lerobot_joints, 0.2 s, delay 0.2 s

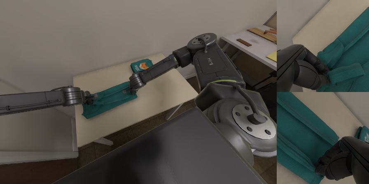R joints 88 44 -121 119 42 -63 95, 444 -149 44, -20 0 -98, 98 -3 -20, 0, tips 13 36 104, 18 43 106, 5 44 106, -10 38 102, -23 40 92. L joints 100 34 -127 117 48 -58 99, 470 109 85, -14 1 -99, -99 3 14, 0, tips 12 -33 104, 19 -43 106, 3 -42 105, -11 -39 103, -24 -40 92. Torso joints 691. Base. Camera 117 -31 597, 48 -24 -84, -44 -90 0
{"right_j1.pos": 87.8, "right_j2.pos": 44.1, "right_j3.pos": -120.6, "right_j4.pos": 119.0, "right_j5.pos": 42.4, "right_j6.pos": -62.6, "right_j7.pos": 95.1, "right_grip.pos": 0, "right_thumb_x.pos": 13.1, "right_thumb_y.pos": 35.8, "right_thumb_z.pos": 104.5, "right_index_x.pos": 18.4, "right_index_y.pos": 43.3, "right_index_z.pos": 105.9, "right_middle_x.pos": 5.3, "right_middle_y.pos": 43.8, "right_middle_z.pos": 105.8, "right_ring_x.pos": -10.5, "right_ring_y.pos": 38.2, "right_ring_z.pos": 102.1, "right_little_x.pos": -22.8, "right_little_y.pos": 39.6, "right_little_z.pos": 92.1, "left_j1.pos": 100.1, "left_j2.pos": 34.4, "left_j3.pos": -127.1, "left_j4.pos": 117.5, "left_j5.pos": 48.5, "left_j6.pos": -58.2, "left_j7.pos": 98.7, "left_grip.pos": 0, "left_thumb_x.pos": 12.0, "left_thumb_y.pos": -33.4, "left_thumb_z.pos": 104.3, "left_index_x.pos": 18.7, "left_index_y.pos": -42.9, "left_index_z.pos": 105.7, "left_middle_x.pos": 3.0, "left_middle_y.pos": -42.2, "left_middle_z.pos": 105.4, "left_ring_x.pos": -10.7, "left_ring_y.pos": -38.6, "left_ring_z.pos": 102.6, "left_little_x.pos": -23.7, "left_little_y.pos": -40.3, "left_little_z.pos": 91.9, "t1.pos": 690.8, "forward.pos": 0.0, "left.pos": 0.0, "turn_left.pos": 0.0}

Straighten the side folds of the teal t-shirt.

{"right_j1.pos": 87.9, "right_j2.pos": 42.0, "right_j3.pos": -120.9, "right_j4.pos": 113.4, "right_j5.pos": 48.6, "right_j6.pos": -58.9, "right_j7.pos": 90.8, "right_grip.pos": 0, "right_thumb_x.pos": 18.2, "right_thumb_y.pos": 69.5, "right_thumb_z.pos": 83.5, "right_index_x.pos": 15.9, "right_index_y.pos": 22.6, "right_index_z.pos": 95.3, "right_middle_x.pos": 4.3, "right_middle_y.pos": 32.7, "right_middle_z.pos": 99.8, "right_ring_x.pos": -10.4, "right_ring_y.pos": 38.5, "right_ring_z.pos": 101.7, "right_little_x.pos": -22.7, "right_little_y.pos": 40.4, "right_little_z.pos": 91.9, "left_j1.pos": 96.3, "left_j2.pos": 31.4, "left_j3.pos": -126.5, "left_j4.pos": 106.7, "left_j5.pos": 53.8, "left_j6.pos": -53.2, "left_j7.pos": 91.3, "left_grip.pos": 0, "left_thumb_x.pos": 17.2, "left_thumb_y.pos": -67.3, "left_thumb_z.pos": 84.2, "left_index_x.pos": 15.1, "left_index_y.pos": -22.7, "left_index_z.pos": 95.3, "left_middle_x.pos": 4.3, "left_middle_y.pos": -32.1, "left_middle_z.pos": 99.7, "left_ring_x.pos": -10.6, "left_ring_y.pos": -39.4, "left_ring_z.pos": 102.5, "left_little_x.pos": -23.6, "left_little_y.pos": -40.2, "left_little_z.pos": 91.9, "t1.pos": 693.0, "forward.pos": 0.0, "left.pos": 0.0, "turn_left.pos": 0.0}
